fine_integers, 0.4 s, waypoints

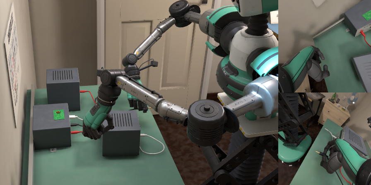R 344 -246 840, -16 0 -99, 0 100 0, 0, tips 18 36 106, 21 55 108, 7 45 63, -10 43 56, -22 41 51. L 546 66 955, -33 -7 -94, -92 -21 34, 10, tips 17 -29 107, 17 -65 108, 7 -44 74, -10 -40 66, -21 -39 60. Base. Camera 647 1110 1710, -18 -85 -49, -98 18 5
34375,-24568,84015,23,-29836,-48,0,1806,3579,10601,2051,5495,10801,660,4470,6301,-1044,4270,5585,-2192,4141,5070,54595,6632,95480,22292,-17792,-3171,1039,1717,-2910,10657,1747,-6522,10788,664,-4376,7357,-978,-4030,6591,-2148,-3885,5981,0,0,0

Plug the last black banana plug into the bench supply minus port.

34837,-28530,85024,6223,-29248,402,18,1915,4356,10207,2120,4498,10196,661,4473,6293,-1020,4215,5609,-2151,4138,5065,54617,6635,95485,22289,-17791,-3172,1080,1747,-2884,10626,1754,-6563,10799,663,-4358,7297,-980,-4034,6581,-2084,-3897,5930,9,5,2
